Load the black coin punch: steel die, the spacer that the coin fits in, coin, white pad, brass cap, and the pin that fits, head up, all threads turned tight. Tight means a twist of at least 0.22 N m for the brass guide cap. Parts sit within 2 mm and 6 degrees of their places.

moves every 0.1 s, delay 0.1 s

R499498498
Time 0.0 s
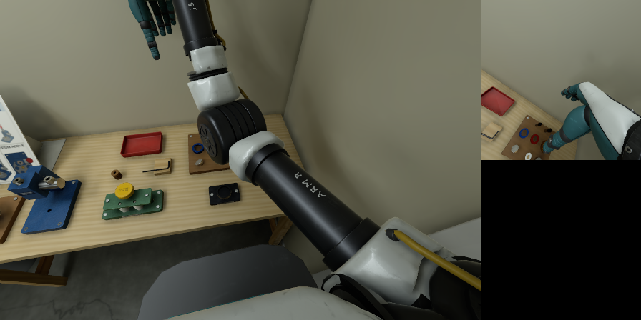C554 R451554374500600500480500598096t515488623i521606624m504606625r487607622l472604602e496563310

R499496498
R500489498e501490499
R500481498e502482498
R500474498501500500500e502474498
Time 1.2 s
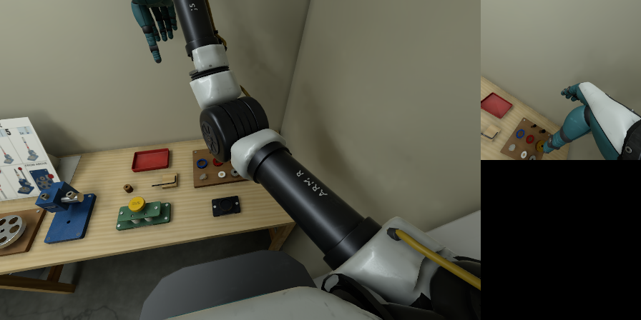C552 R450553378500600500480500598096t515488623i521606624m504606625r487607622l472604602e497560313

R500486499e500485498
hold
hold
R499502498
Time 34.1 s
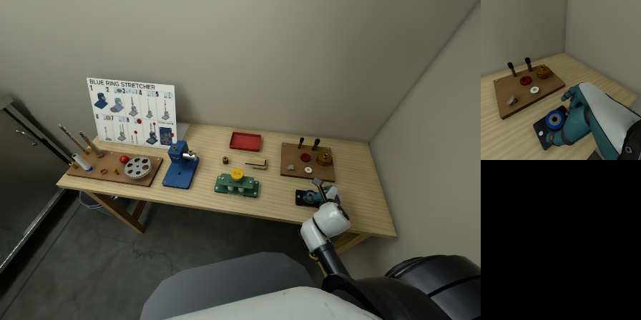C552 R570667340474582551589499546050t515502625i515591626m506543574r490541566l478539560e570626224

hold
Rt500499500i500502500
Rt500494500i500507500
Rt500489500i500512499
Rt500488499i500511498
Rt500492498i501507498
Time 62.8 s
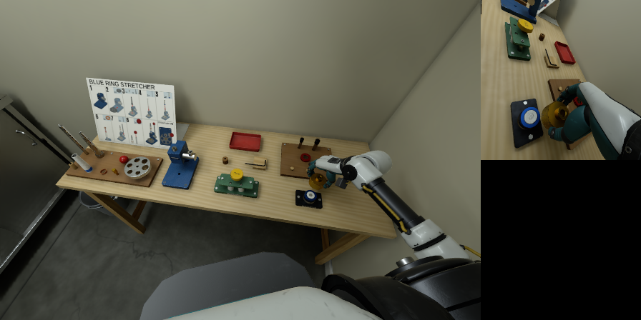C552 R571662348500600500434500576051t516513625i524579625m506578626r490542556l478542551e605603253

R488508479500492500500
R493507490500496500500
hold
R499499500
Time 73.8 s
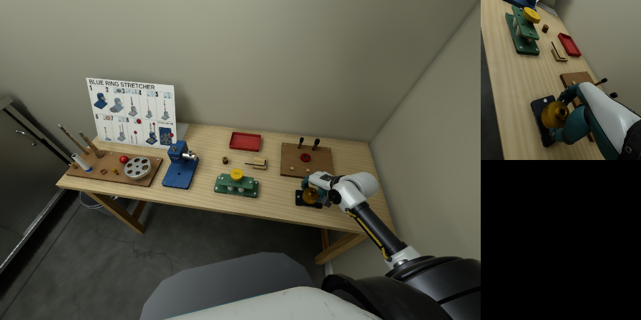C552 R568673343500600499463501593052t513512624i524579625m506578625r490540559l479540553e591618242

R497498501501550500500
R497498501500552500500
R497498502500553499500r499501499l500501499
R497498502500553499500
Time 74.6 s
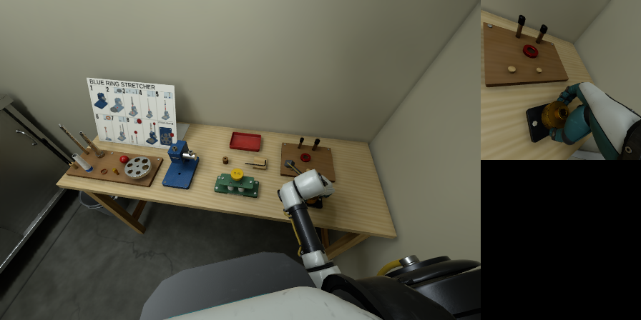C552 R569673343500600500591501541052t513512624i523579625m506578625r490542556l478541551e548633255

R498498503500553500500
R498498503500538499500
R498498503500517499500t507516498
R499497503
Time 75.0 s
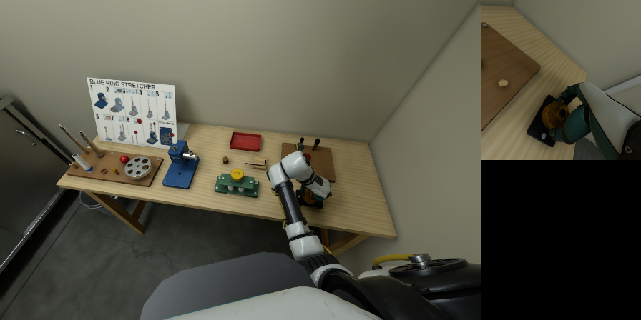C552 R569673342500600500598500480052t512512624i523579625m506579625r490543556l478541551e544631267

hold
R499499500
hold
hold
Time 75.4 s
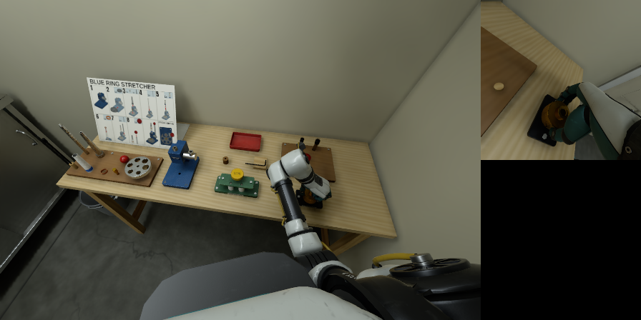C552 R569673342500600500598500479052t515512624i523580625m506578625r490543556l478541551e544631267

hold
hold
R499499500
hold
Rt503516498
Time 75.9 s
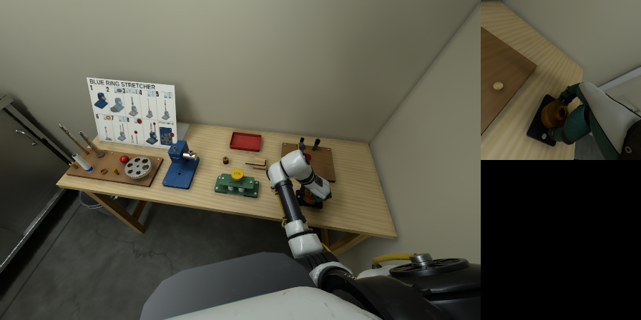C552 R569673342500600500598500479052t516512624i524580625m506578625r490543556l478541551e544631267

hold
R499499500
hold
Rt501516498
hold
Rt501511499i499494499m500496499
R499498503t500503500i500498500m500499500
R499497505500499500500t500499500i500501500m500501500
R499497504500498500500t501497500i500503500m500503500
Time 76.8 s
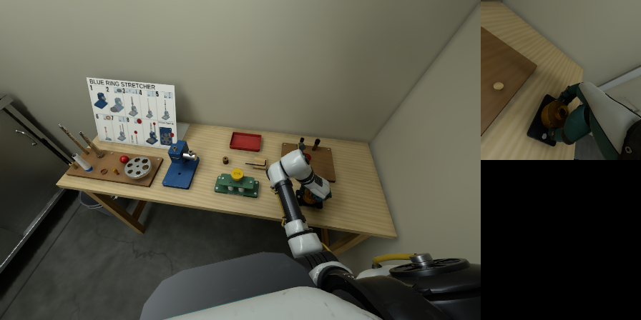C552 R569673342500600500598500479054t514511624i523581625m506580625r490543556l478541551e544631268

R499498503500496500500t502495500i500505500m500506500
R499499501500490500500t501495500i500506500m500507500r500499502l501498503
R499499499500481500500t500497500i500503500r500498506l501498506
R499499499500466500500t499500500m500502500r500499504l500499504
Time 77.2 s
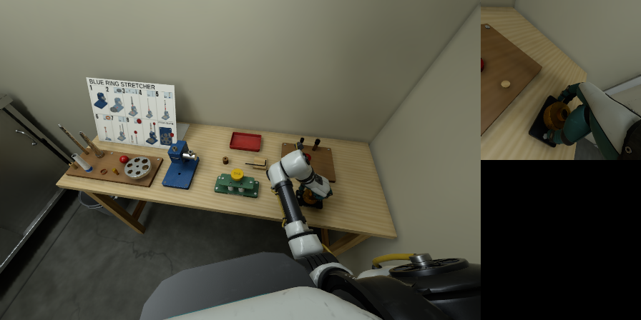C552 R569673343500600500600500495066t516506624i523587625m506587625r490542559l479540554e545632264

R499498499501454500500r500497504l500500502
R499498499501448500500m500499500r500498504l500500502
R499498499501447500500
R499499499500447500500
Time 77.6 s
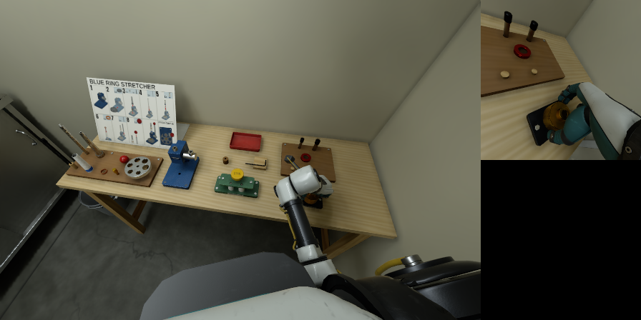C552 R569673343500600500578500563065t515507624i523587625m506587625r490539564l478539557e554633248

R499499499500447500500r500501501l500500502
R499499500501447500500r500501501
R498498500501447501500r500501501
R498498500500450501500r500500501l501500501
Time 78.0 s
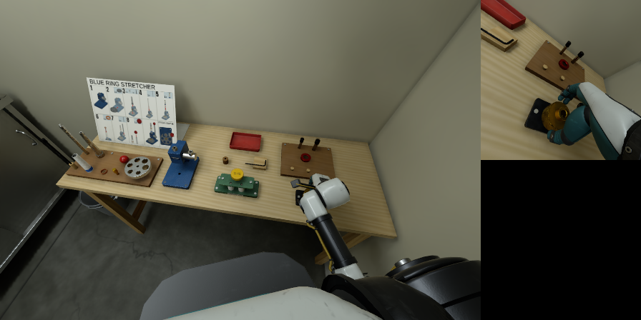C552 R569673343501600500511500599065t515507624i523587625m506587625r490540565l478539559e577626240

R499498500500453501500
R499499500500455501500
R499499500500457501500
R499498500500458501500
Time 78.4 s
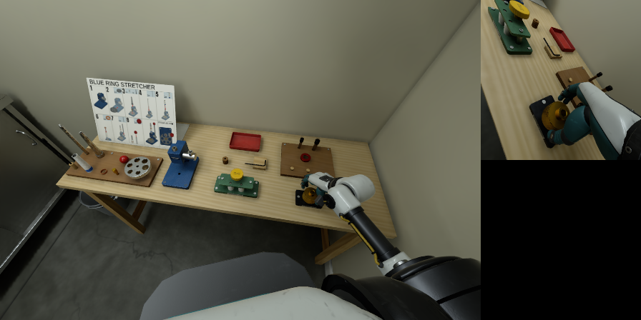C552 R568673343500600500446500584065t515507624i523587625m506587625r490540566l479539560e596613245

R499498500499457500500
R499498500499457500500
R500498500499455501500
R500497500499452501500
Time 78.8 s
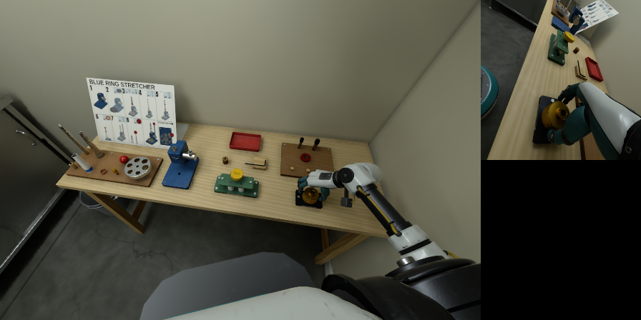C552 R568673342501600500406501535065t515507624i523587625m506587625r490540566l479539560e597611259

R499497500499449501500
R498498500499448501500
R498498500499463500500
R498497499499484500500
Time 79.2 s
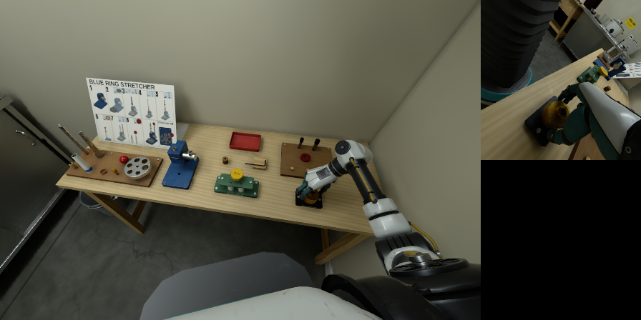C552 R568673342500600501405500469065t515507624i523587625m506587625r490540566l479539560e585615275

hold
hold
hold
hold
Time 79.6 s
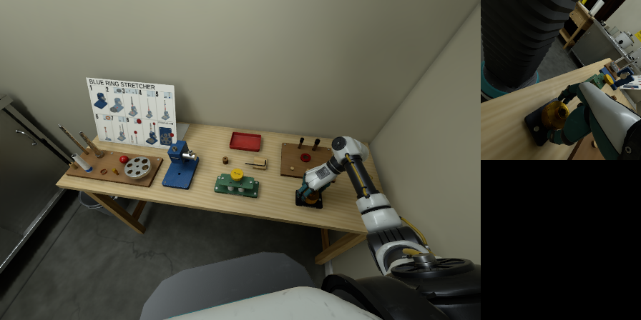C552 R568673342500600500406500465065t515507624i523587625m506587625r490540566l479539560e584615276

Rt500505500i500495500m501495500
hold
R499499500500501500500t500505500i500495500m500495500
R500499500500504500500t500499500i500495500m500495500
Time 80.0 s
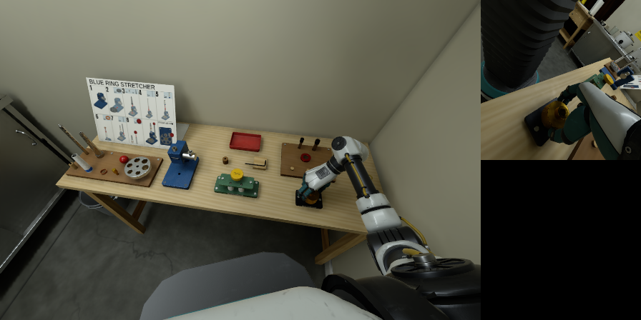C552 R568673342500600500406500466056t515511624i523582625m507582626r490540566l479539560e584615276

R499498499500510500500t500499500i500495500m500495500
R499498499500517499500t500501500i500499500m500499500
R500499499500532499500t500507500i500498500m500498499r500500499l500500499
R500499500501545500500t501513499i499496499m500495498r500500497l500500497
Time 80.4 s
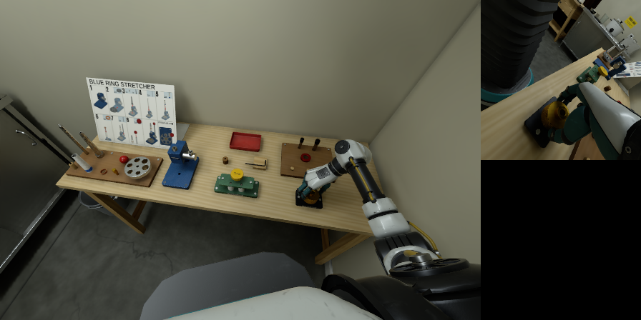C552 R569673342501600499400501494055t515511624i524581625m506580626r490540566l479539560e590614269

R499498499501549500500t501515498i499493499m500493498
R499498499501548500500t501513499i499492500r500500497l501500497
R498498500501546501500t501514499i499491500m499491499r500500497
R498498500501543501500t502514499r500500497l501501498
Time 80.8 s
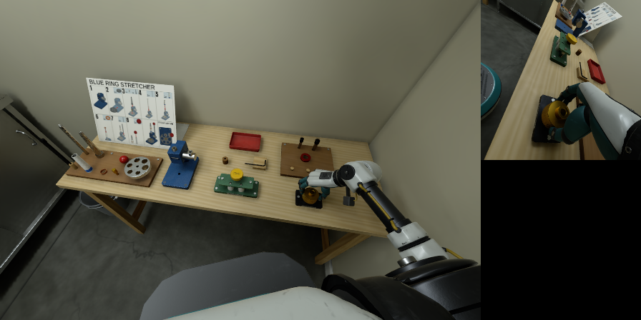C552 R568673343500600499420501560052t514512624i524580626m506579625r490540562l479539556e599610253

R498498500501542500500r500500497l500500498
R498498500500544500500r500500497l500500498
R498498500500544500500
R498499501501547499500m500493498r500501498l500501498
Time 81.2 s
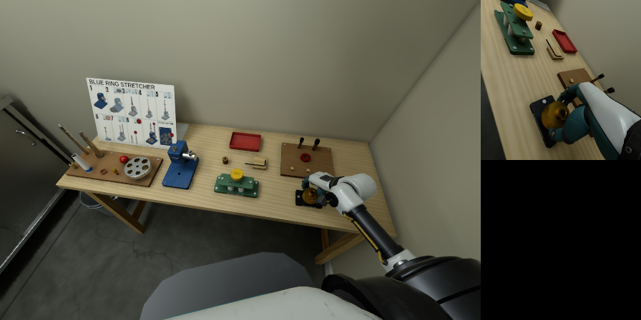C552 R568673343499600499471501596052t514512624i523579626m506578626r491540559l479540553e591618242

R498499501501549499500
R498498501500551499500
R498498501500553499500t503516498r499501499l500501499
R498498501500554499500
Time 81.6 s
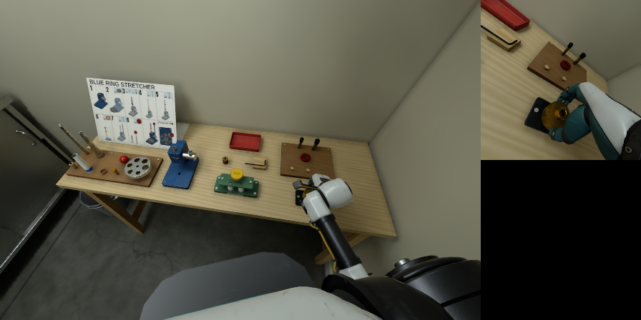C552 R569673343499600500544501590052t514512624i523579626m506578625r490541557l479541552e566630241

R498498501500553499500
R498498502500554499500r500501499
R498498502500554499500
R498498502500554499500
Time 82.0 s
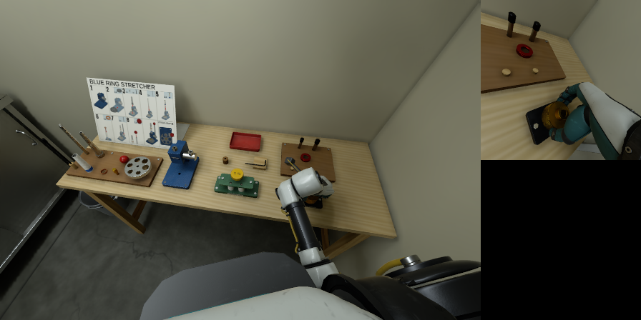C552 R569673343499600500595501532052t513512624i523579626m506579625r490542556l478542551e548633255

R498498502500552500500
R498498502499538500500
R499498502499517499500t506515499r500501499
hold
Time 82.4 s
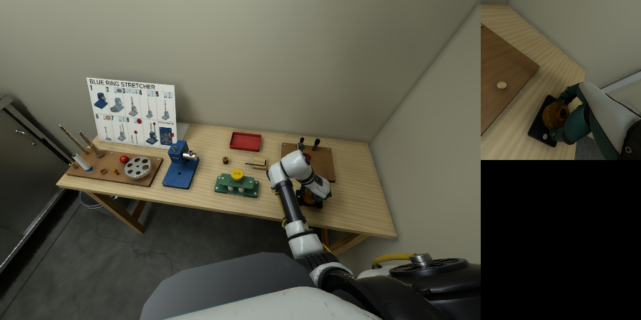C552 R569673342500600500598500480052t512512624i523579626m505579625r490542556l478542551e544631267

R498497501500501500500
hold
R499499500
hold
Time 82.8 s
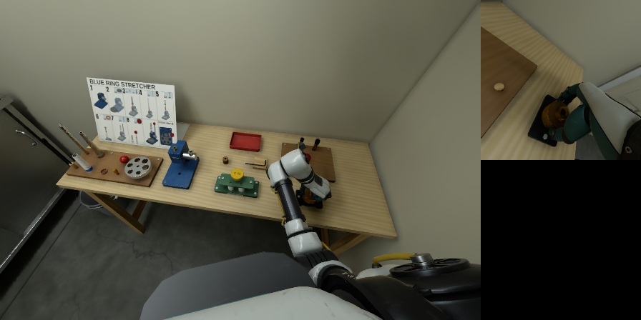C552 R569673342500600500598500479052t515512624i523579626m505579625r490543556l478542551e544631268

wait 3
R499498502500499500500t501507499i500496499m500496499
R499498503t499500500i500500501m500500501
R499498503500498500500t500498500i500502500m500502500
R498498502500496500500t501496500i500504500m500504500
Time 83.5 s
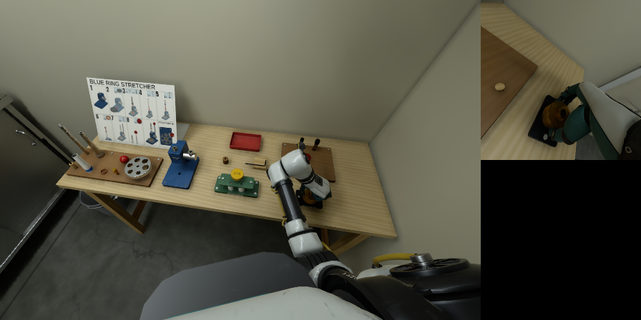C552 R569673343499600500598501480055t514511624i523581626m505581626r490543556l478542551e544631268

R498498501500491499500t501494500i500507499m500507499r500499502l500499502
R498498500500483499500t501496500i500505499m501506499r500498506l500499504
R499499499500468500500t500499500r500499504l500499503
R499499498500454500500m501500500l501499505
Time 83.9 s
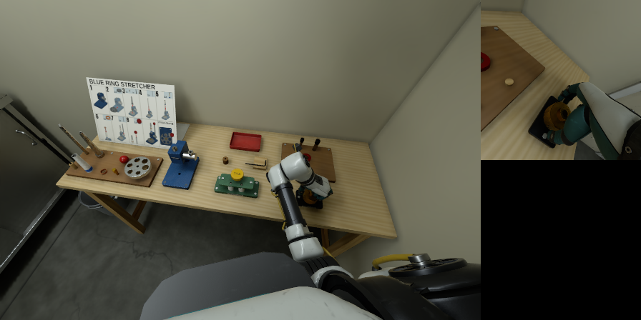C552 R569673343500600500600500508066t515506624i523587625m506588625r490541560l478540555e545632261

R499499498500448500500r500498503
R499498499500447500500r500498504l501499504
R499498500500446500500l500500502
R499499500501447500500r500500502l500500501
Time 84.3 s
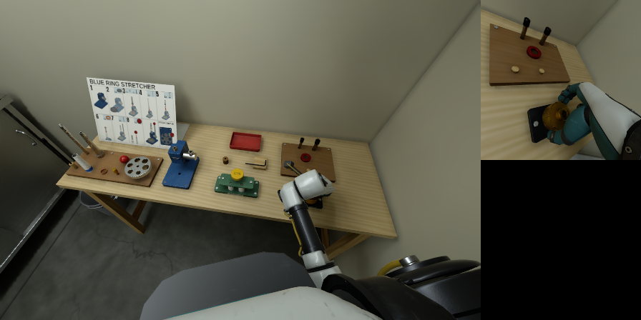C552 R569673343500600499565500576065t515507624i523587625m507587625r490539564l479539559e558632245

R499499500501447501500
R498498499500447501500r500501501
R498498499500450500500r500501501
R498499500500453501500
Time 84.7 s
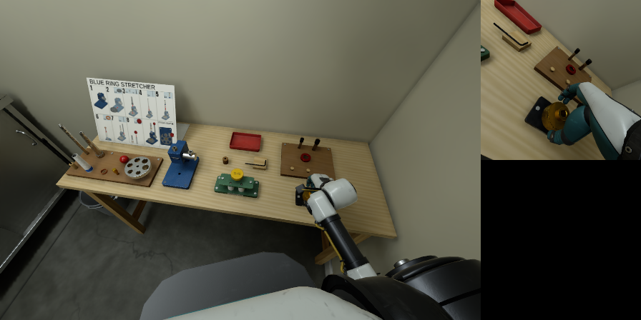C552 R568673343501600500495500600065t515507624i523587625m507587625r490540565l479539559e582623240

R499499500500454501500
R500498500500456501500
R499498500500458501500
R499498500499458500500
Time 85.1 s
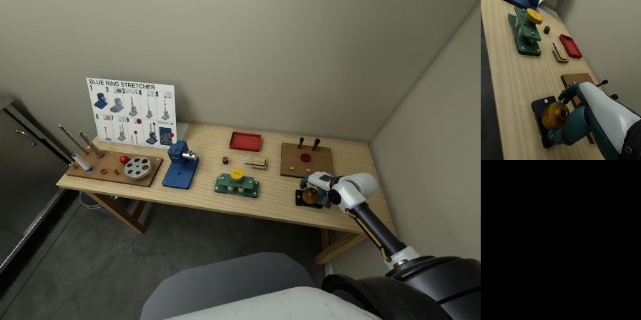C552 R568673343500600500435500576065t515507624i523587625m507587625r490540566l479539559e598612248

R499498500499458500500
R500498500499455501500
R500498500499452501500
R499498500499449501500
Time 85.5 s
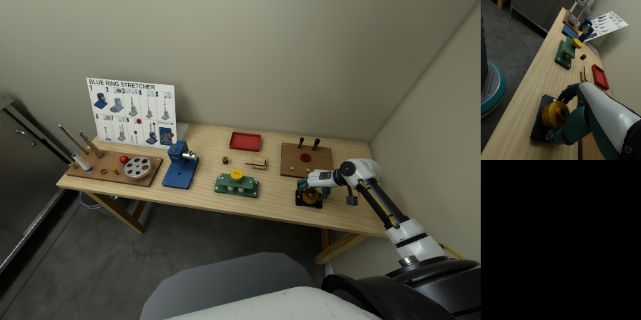C552 R569673342501600500402501520065t515507624i523587625m507587625r490540566l479539559e595612263

R498498500499447500500
R498497500499460500500
R498497499499481501500
hold
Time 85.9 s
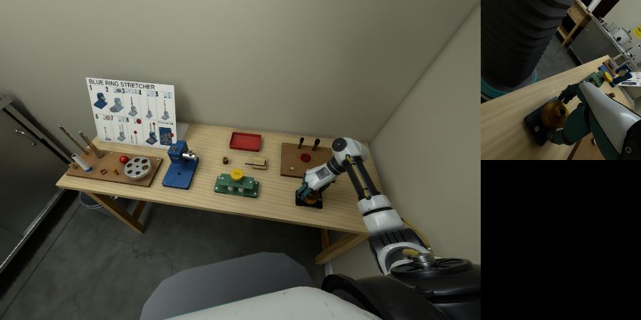C552 R568673342500600500406500465065t515507624i523587625m507587625r490540566l479539559e584616276

hold
hold
R499498500
Rt500505500i500494500m500495500
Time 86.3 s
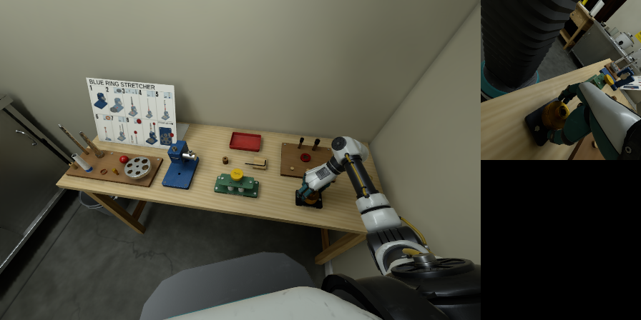C552 R568673342499600500406499465065t515507624i523587625m507587625r490540566l479539559e583615277

R499498500500501499500
Rt500505500i500494500m500495500
R499499499500502500500t500504500i500495500m500495500
R499499499500504500500t500499500i500500501m500495500
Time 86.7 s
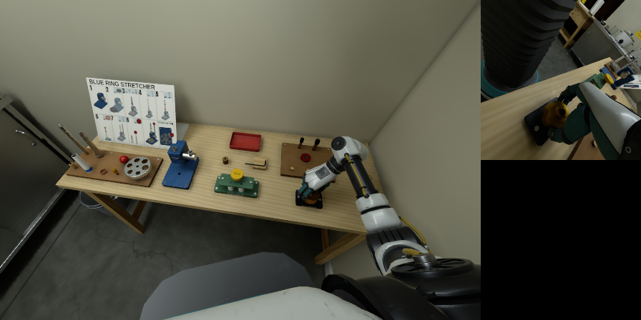C552 R568673342500600500406500467055t515511624i524581625m506581625r490540566l479539559e584616276

R500498499500510500500t501500500m499500500
R500498499500519500500t501506500i500497500m500499500
R500499499500534500500t501512499i500493499m500495499r500500497l500500497
R499499500500545500500t501515498i500492499m500492498l501500497
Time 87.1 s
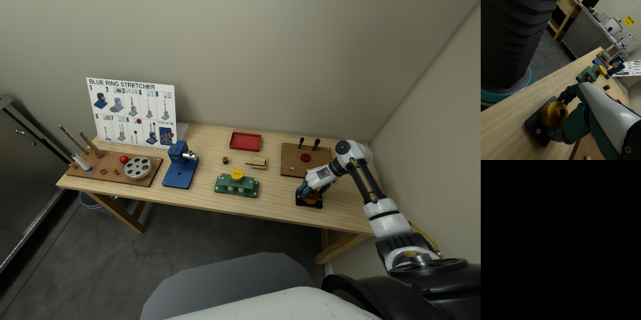C552 R569673342500600500400500496053t514512624i524580625m506580625r490540565l479539559e591614269

R499499499500549500500i499493499r500500497
R498499499501548500500t502515498i499491499m500492498r500500497l501501498
R498499499501545500500m500492499l500500498
R498498500501543500500r500500497l500500498
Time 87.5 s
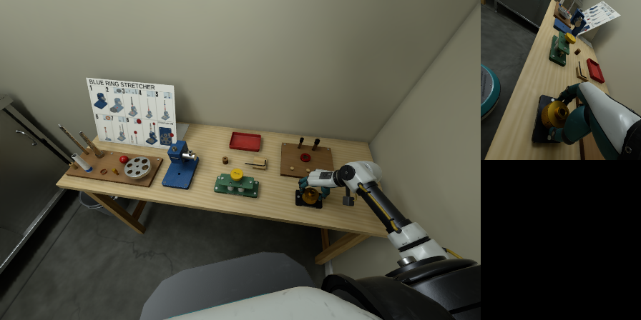C552 R568673343500600499421501561051t514513624i524580625m506579625r490540561l479540555e599610253

R497499500501543500500t503515499r500500497l500500498
R497499500501544500500
R497499500500545500500t504516498i499493499r499501498l500501498
R497499501500547500500
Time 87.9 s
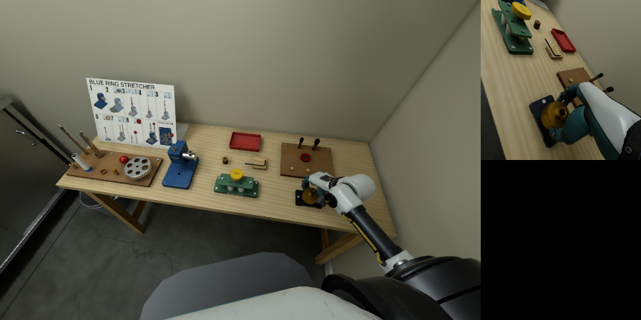C552 R568673343500600499473501596051t513512624i524579625m506578625r490540558l479540553e590618242

R497499501500550500500
R497499501500551499500t505516498r500501499l500501499
R497499501500553499500
R497499502500554499500
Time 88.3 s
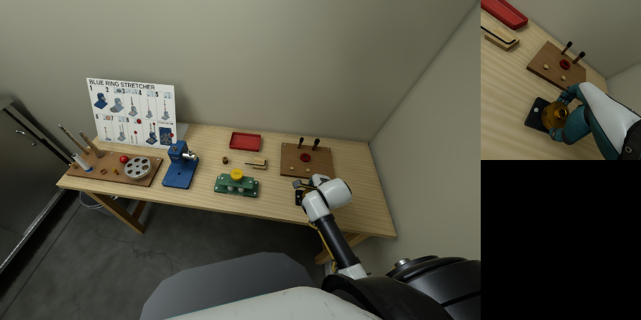C552 R569673343499600499546501589051t513512624i524579625m506578625r490541557l478542551e566630241

R497499502500554499500t506516498r500502499
R498499502500553499500
R498499503500554499500
R498499503500554499500
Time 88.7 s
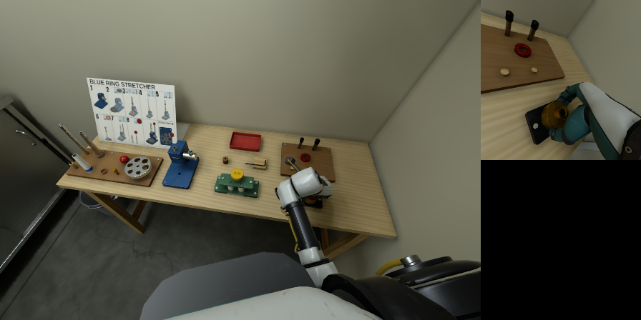C552 R569673343499600500595501530052t514512624i524579625m506578625r490543556l478542551e548633255

R498498503500552500500
R498498503500536500500
R498498504499515499500
hold
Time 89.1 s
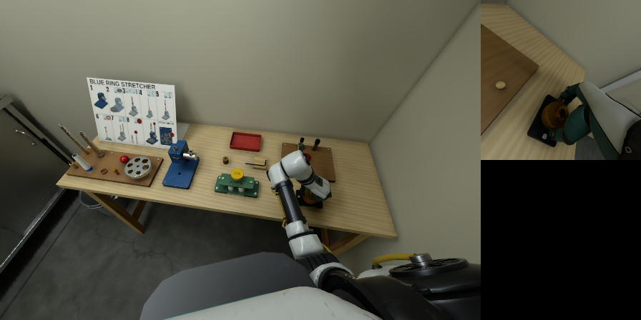C552 R569673342500600500598500479051t513513624i523579625m506579625r490543556l478542551e544631267

R499498503t507516498
R499499500
hold
hold
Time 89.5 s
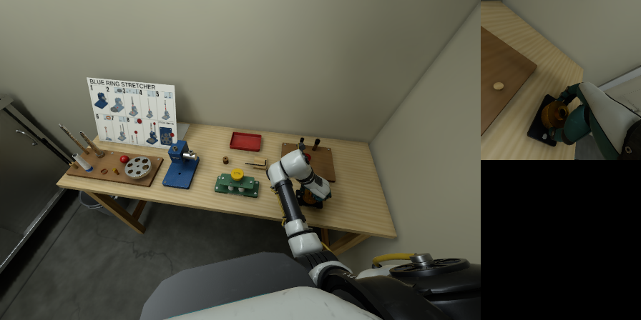C552 R569673342500600500598500479051t516512624i524579625m506578625r490543556l478542551e544631267

hold
Rt504515499
R499498503t502507500i500497500m500497499
R499498505500499500500t500499500i500501500m500501500
R499498504500498500500t500498500i500502500m500502500
R499498503500496500500t501496500i500504500m500504500
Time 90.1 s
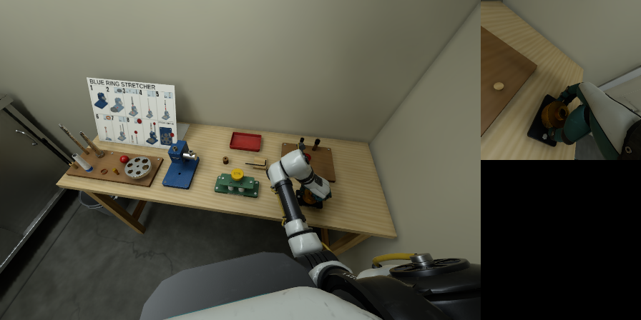C552 R569673343500600500598500480055t515511624i524581625m506580625r490543556l478542551e544631268

R498498501500491500500t501495500i500506500m500507500r500498502l500499502
R498498500500483500500t500497500m501506500r500499504l501498503
R498499499500468500500m501503500r500497505l501497504
R499499499500454500500r500499506l500499505
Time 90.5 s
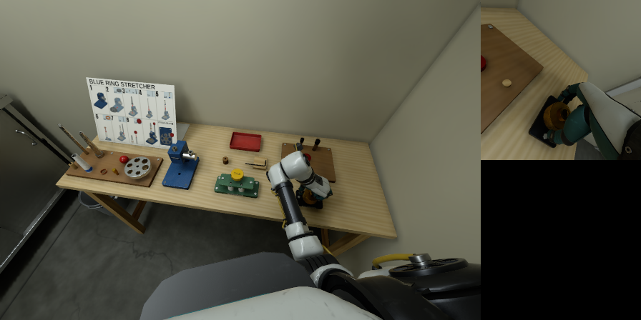C552 R569673343499600500600501499065t515506624i524586625m506587626r490541559l479540554e545632261

R499499498500448500500
R499498499501446500500r500501503l500501503
R499498499501446500500r500500502l501500502
R499498500501447500500r500500502
